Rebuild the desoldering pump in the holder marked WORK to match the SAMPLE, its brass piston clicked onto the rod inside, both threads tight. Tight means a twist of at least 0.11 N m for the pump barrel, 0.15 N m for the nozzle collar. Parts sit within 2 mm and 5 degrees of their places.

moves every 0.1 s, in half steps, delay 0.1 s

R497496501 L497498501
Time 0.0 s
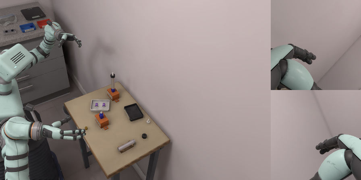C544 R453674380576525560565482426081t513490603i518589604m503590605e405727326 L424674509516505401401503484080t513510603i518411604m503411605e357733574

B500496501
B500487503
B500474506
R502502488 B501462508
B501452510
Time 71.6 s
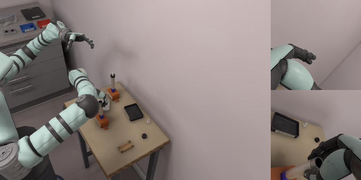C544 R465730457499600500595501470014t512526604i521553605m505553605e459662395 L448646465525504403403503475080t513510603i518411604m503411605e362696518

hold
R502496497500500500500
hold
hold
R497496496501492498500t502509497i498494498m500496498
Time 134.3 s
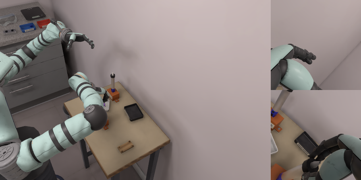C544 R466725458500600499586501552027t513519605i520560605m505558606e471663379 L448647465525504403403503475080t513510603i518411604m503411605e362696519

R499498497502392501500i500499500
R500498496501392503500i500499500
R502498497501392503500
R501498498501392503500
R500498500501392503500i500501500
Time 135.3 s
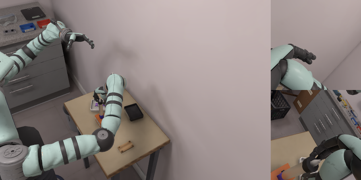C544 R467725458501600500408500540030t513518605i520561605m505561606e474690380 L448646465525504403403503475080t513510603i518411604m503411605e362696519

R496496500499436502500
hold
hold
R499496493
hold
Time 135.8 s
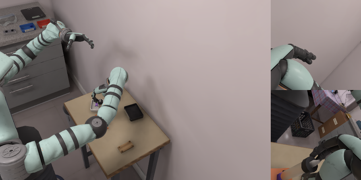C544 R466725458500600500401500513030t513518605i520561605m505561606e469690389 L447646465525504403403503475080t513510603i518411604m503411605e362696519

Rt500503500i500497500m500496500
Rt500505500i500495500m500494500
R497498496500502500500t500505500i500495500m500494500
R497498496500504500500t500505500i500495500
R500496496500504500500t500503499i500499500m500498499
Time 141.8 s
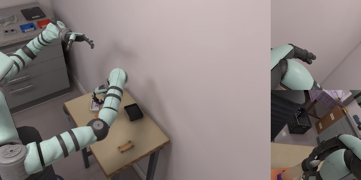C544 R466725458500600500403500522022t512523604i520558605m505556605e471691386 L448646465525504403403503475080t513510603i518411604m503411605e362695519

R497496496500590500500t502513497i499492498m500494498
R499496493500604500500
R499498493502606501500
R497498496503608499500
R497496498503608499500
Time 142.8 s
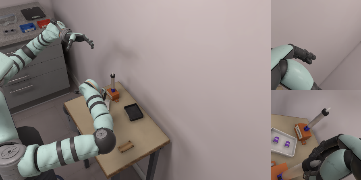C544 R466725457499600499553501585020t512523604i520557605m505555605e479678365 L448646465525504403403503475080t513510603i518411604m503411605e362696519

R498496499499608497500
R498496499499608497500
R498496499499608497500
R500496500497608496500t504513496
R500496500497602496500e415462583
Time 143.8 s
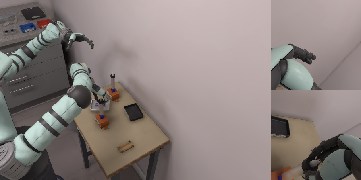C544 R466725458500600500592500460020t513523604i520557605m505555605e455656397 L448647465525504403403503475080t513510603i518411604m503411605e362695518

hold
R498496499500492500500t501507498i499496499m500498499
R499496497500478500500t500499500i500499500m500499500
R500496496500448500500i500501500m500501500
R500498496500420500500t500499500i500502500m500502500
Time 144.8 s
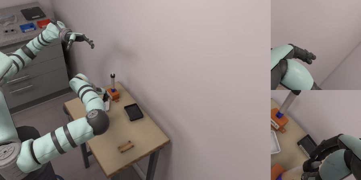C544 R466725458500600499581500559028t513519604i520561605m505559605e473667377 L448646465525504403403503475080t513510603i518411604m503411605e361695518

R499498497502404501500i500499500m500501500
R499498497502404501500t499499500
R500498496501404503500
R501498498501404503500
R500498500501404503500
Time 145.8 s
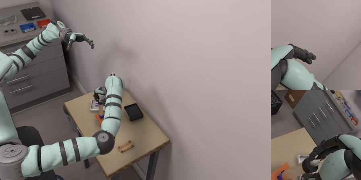C544 R466725457500600500415500553030t513518604i520560605m505560605e475691376 L448646465525504403403503475080t513510603i518411604m503411605e361695518

R496496500500410500500e451504596
R498496499498444499500
hold
R498496495499498497500
hold
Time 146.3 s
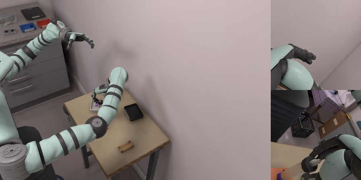C544 R466725458500600500401500513030t513518604i520560605m505560605e469691389 L448646466525504403403503475080t513510603i518411604m503411605e362695519

hold
Rt500503500i500497500m500498500
R498498499500502500500t500505500i500495500m500496500
R499498497500504500500i500495500m500496500
R498498495500504500500t500504500i500495500m500496500
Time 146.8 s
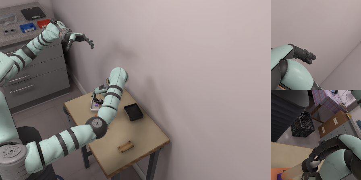C544 R466725458500600500401500514024t513521604i521558605m505558605e469691389 L448646465525504403403503475080t513510603i518411604m503411605e362696519

R498496495500508500500t500502500i499498500m501500500
R497496496500516500500t501508498i499496499m500498499
R497498496500546500500t502513496i499494498m500496498
R500498496500580500500t502513496i499493498
R500498496500594500500t502513497i499491498m500494499
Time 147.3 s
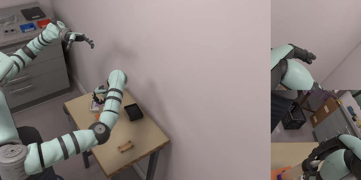C544 R466725458500600499413501548020t512523604i521557606m505556604e475694379 L448647465525504403403503475080t513510603i518411604m503411605e362696519

R498498495502598501500
R497498496503598499500
R497498496501596498500e516484451
R497498496502596501500
R498498499502596501500t504513496m500496498
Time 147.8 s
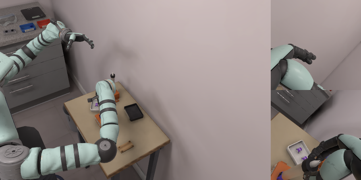C544 R466725457501600499478501597020t511523604i521556606m505555605e480692364 L447646465525504403403503475080t513510603i518411604m503411605e362696519

R497498498500596500500
R497498498501598498500
R498498499501598498500
R498498499501596498500
R497496501499598497500
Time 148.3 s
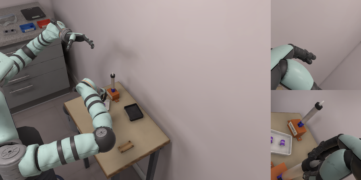C544 R466725457499600500571500570020t512523604i521556606m505555604e477676371 L448646465525504403403503475080t513510603i518411604m503411605e362696519

R498496499498598499500
R498496499499596497500
R498496499499596497500
R498496499498598499500
R499496497498592499500e423460572 Le503500499
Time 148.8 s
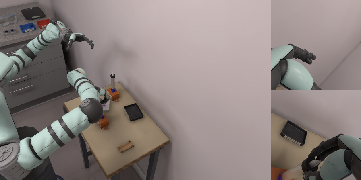C544 R465726458499600500599501485020t512523604i521556606m505555604e462661392 L447646465525504403403503475080t513510603i518411604m503411605e362696519

R501496498499556497500
R501494498499518497500
Rt504511497m500497499
Rt505510498i498493498m500498500
Rt505511497m500497499
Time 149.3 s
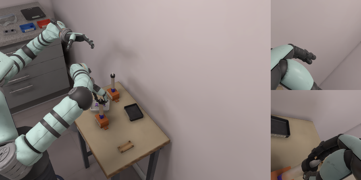C544 R466725458500600500592500461020t512523604i521556606m505555605e456658397 L448646465525504403403503475080t513510603i518411604m503411605e362695519

Rt505513497i498492498m499496499
R498496499500498500500t502507499i499496499m500498499e497498501
R499496497500490500500t499500500i501500500m501500500e499494497
R500498496500466500500t499499500i500501500m501501500e512492482
R500498496502432501500t500499500i500502500m500502500
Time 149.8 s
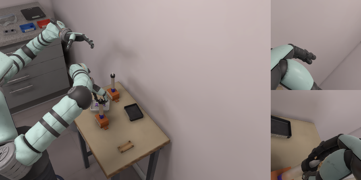C544 R466725458500600499595500468022t512521605i521557606m506555605e456657397 L447647465525504403403503475080t513510603i518411604m503411605e362695519

R499496497502410501500t500498500i500502500m500503500
R498498495500402500500t500497500i500503500m500503500e573550426 Le501502498
R498498495500402500500m500503500
R500498496501404503500i500503500
R500500496501404503500
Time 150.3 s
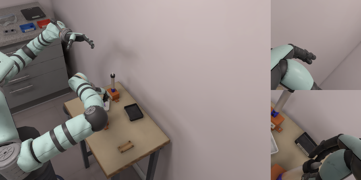C544 R465725458500600499580500560030t512518604i521561606m506560605e474668375 L448646465525504403403503475080t513510603i518411604m503411605e362696519

R501500498502402501500i499500499m500501500
R501498498502402501500
R502498497501402503500
R499500497501402503500
R501498498501404503500
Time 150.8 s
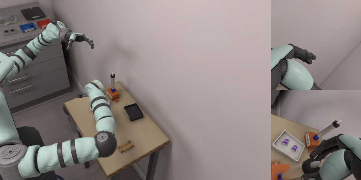C544 R466725457501600499508501600030t512518604i520561605m506561605e480679363 L448646465525504403403503475080t513510603i518411604m503411605e362696519

R500498500501426503500
R498498499501464503500
hold
R497496498502500501500
hold
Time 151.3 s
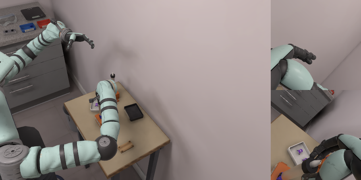C544 R466725458500600500465500594030t512518604i520561605m506561605e480687364 L448646465525504403403503475080t513510603i518411604m503411605e362696519

R499498497500500500500
hold
Rt500505500i500496500m500496500
R499496497500502500500
R497496496500504500500t500505500i500496500m500496500
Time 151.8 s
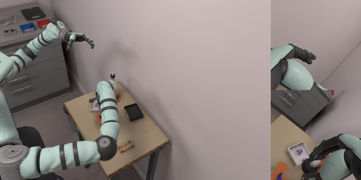C544 R466725458500600500465500594026t512520605i520559605m506559605e480687364 L448646465525504403403503475080t513510603i518411604m503411605e362696519

R497496496500504500500t500504500i500496500m500496500
R499498497500506500500t501509498m499497499
R499498497500508500500t502519494i499492498m499493497
R499498497500522500500t503527489i498488496m499489495
R498498499500546500500t503525490
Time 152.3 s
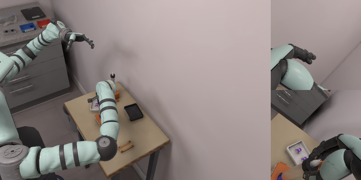C544 R466725457500600500472500596020t512524604i520557605m505556605e480686363 L448646465525504403403503475080t513510603i518411604m503411605e362696519

R497496498501560498500t504525490i498486495m500488495
R497496496501564498500t505521492i498487496m500489496
R497496498500568500500t506517495i498490497m500491497
R498496499500570500500t507516495i498491498m500492498
R498496499500568500500t508518494m500491497
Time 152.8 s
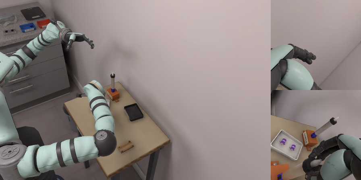C544 R466725457500600500537500593018t508525604i521556605m505555605e479675364 L448646465525504403403503475080t513510603i518411604m503411605e362696519

R498496499500562500500t509519494i498490498
R498496499500554500500
R498496499498548499500t510517495i497491497m499492497
R498496499498544499500t511515495i497492497m499493497
R498496499500544500500t512513496i498493498m499494498
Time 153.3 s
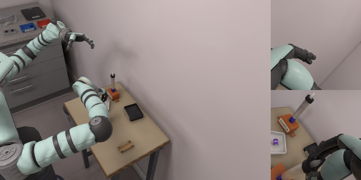C544 R466725457500600500574500567018t507524604i521556605m505555605e476669371 L448646465525504403403503475080t513510603i518411604m503411605e362696519

R498496499500544500500i498494498m500495498
R496496500498542499500t511515496i498492498
R496496500498532499500t510516495i498489497
R496496500500516500500t510517494i498488496m500498499
Rt509514495m500497499
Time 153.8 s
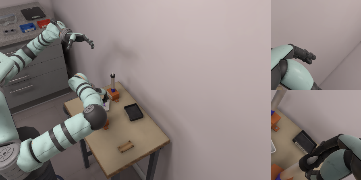C544 R466725457501600500592499538013t510527603i520557605m505550603e470663380 L448646465525505403403503475080t513510603i518411604m503411605e362696519

Rt509512496i498489497m500498500
hold
Rt505506499i499494499m500501500
Rt500501500i501500500
Rt500499500i500501500m500502500
Rt501499500i500501500m500502500
Rt502498500i500502500m500503500
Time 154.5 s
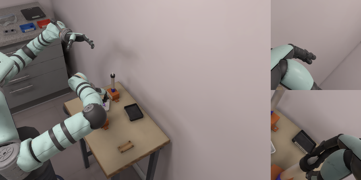C544 R466725457501600500593499537015t508526603i520559606m505549603e470663380 L448646465525504403403503475080t513510603i518411604m503411605e362696519

Rt502498500i500502500m500504500
Rt503493500i500505499m500509501
Rt503493501i500503500m501511503
Ri500501500m501511503
Ri500498500m500505501
Rm499500500
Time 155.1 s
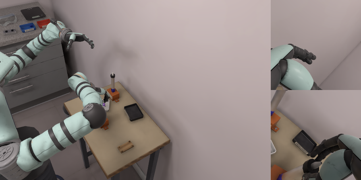C544 R466725458500600500593500537032t512518604i520563605m506563605e470663381 L447646465525504403403503475080t513510603i518411604m503411605e362696519

Rm500498500
R499496497500496500500
R499496497500492500500
R499498497499468502500
R499498497499432502500
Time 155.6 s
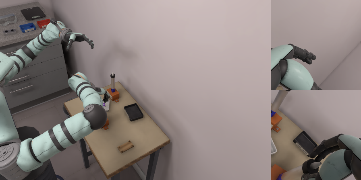C544 R466725458500600500590500543031t512517605i520561605m506562605e470663380 L447646465525504403403503475080t513510603i518411604m503411605e362696519

R500498496502432501500
R501498494503464499500
hold
hold
hold
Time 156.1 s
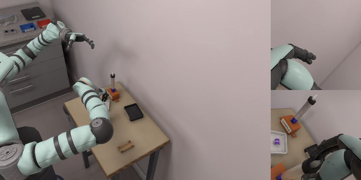C544 R466725457501600500568500573031t512517605i520561605m506561605e476670371 L448646465525504403403503475080t513510603i518411604m503411605e362696519

hold
R499496497t500503500i500498500m500497500
R497496496500502500500t500505500i500495500m500495500
R497496498500504500500t500505500m500495500
R498498499500506500500t500505500i500495500m500495500
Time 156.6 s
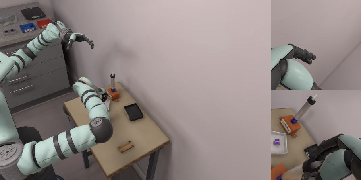C544 R465725457500600500569500572025t512520605i520558605m506558605e476670371 L448646465525504403403503475080t513510603i518411604m503411605e362696519

R499498497500508500500t500504499i500499500m500498499
R497498496500512500500t501514496i499495498m499494497
R497498496500524500500t503523492i499490497m499490496
R499496497500534500500t503525490i498488496m499488495
R498496499500538500500t504525490i498488496m500487495
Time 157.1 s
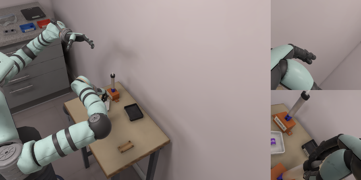C544 R465725457500600500579500561020t511524604i520556605m505556605e475668374 L448646465525504403403503475080t513510603i518411604m503411605e362696519

R498496499500538500500m500486495
R499496497500524500500t507524491
hold
hold
Rt510522492i498490498m498487495
